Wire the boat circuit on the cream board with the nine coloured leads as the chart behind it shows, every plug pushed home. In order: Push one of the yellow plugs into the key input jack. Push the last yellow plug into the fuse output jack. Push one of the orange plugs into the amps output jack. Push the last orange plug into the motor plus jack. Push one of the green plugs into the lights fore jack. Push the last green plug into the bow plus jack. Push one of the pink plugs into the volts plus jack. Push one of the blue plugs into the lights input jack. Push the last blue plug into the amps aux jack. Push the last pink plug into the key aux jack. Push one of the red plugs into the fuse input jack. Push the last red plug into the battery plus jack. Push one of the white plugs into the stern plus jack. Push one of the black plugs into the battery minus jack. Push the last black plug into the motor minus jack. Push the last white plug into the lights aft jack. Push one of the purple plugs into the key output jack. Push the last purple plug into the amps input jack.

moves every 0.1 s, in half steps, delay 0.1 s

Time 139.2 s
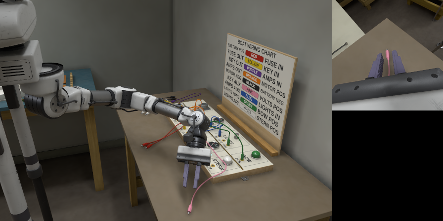C526 R515661430481565426403499524023e454621529

R501516489
hold
hold
R499500502
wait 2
R500506496
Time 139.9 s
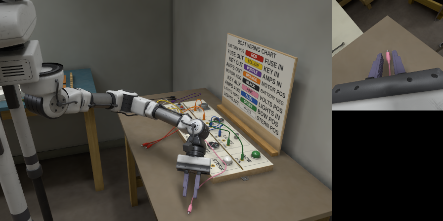C526 R515666426482565426403499523023e455623527

R502514492500502500500
R501526485e510506489
R501532483500504500500
R501532485
R500526491
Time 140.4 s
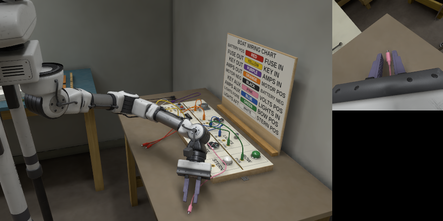C526 R515670424480565427403499525023e457625525

R499520497
R500514500
R500510500
R500506500
hold
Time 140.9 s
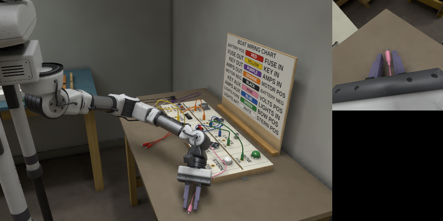C526 R515675423480565427403499526023e457627524

R500504500500500500477
hold
hold
hold
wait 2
R501504498
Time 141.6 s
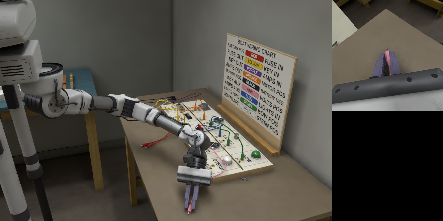C526 R515675423480565426403499526011e457627524

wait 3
R500490500
R498474504
R493448519505502498500
R485432535511504496500e497442530
R476436559520508494500e490424540
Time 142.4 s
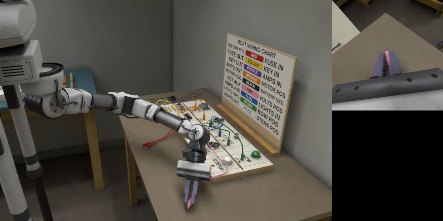C526 R514668425480567428403499526011e456625525

R469454578530510492500e482418542
R461466596538512489500e472412544
R455470607542514487500e463406544
R455472614545516484500
R456472616545516484500
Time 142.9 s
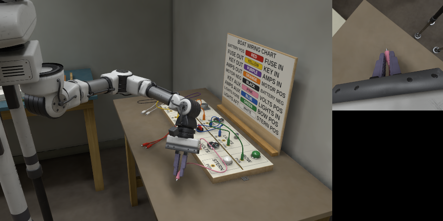C526 R505657447482586452406500535011e450604536

R456472616544516481500e443410531
R456474616544516481500
R458474615544516481500
R465474614543514480500e426428520
R486476613542514478500e434434513
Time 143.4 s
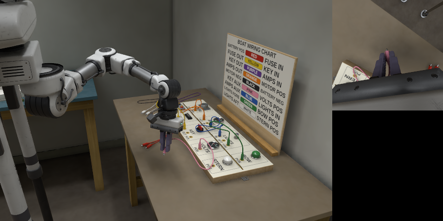C526 R495650477494599490412499547011e435583545

R510480609543516476500e451442505
R541486604541516475500e475456497
R565488600542516473500e492466494
R581490599540514472500e503476493
R585490596538514472500e507484495
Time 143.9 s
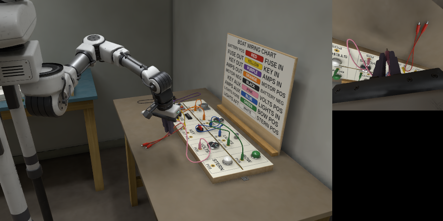C526 R503646503516596524419499558011e424570546

R584494593536514471500e506492496
R579498589533514472500e504502500
R567512572527512475500e508516502
R551526555520508481500e509526504
R530546530512504488500e516536503
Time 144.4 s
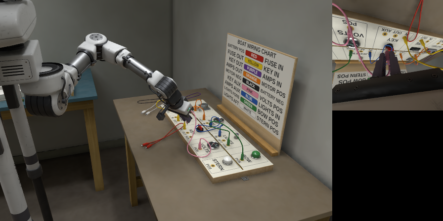C526 R521646524540580545426499567011e426569545

R515558514505502494500e513542506
R505562503e513540504
R501556503e513534502
R500540500
R501524498
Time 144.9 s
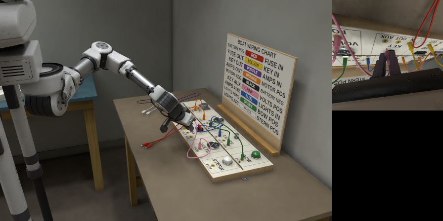C526 R524659527544576548427499568011e429578546

hold
R500504500
hold
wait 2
R498506499
R499512497501500498500
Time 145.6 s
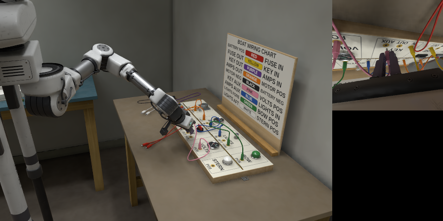C526 R524662527544576547427500568011e430580546

R499516497
R500514500
R499510502
R500508500499500502500
R500512500
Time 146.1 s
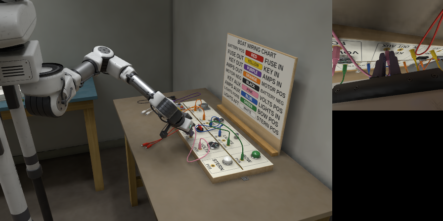C526 R524665527544576548427500568011e430582546

R498516499
R498518499
R498518499
hold
R499514497496500503500
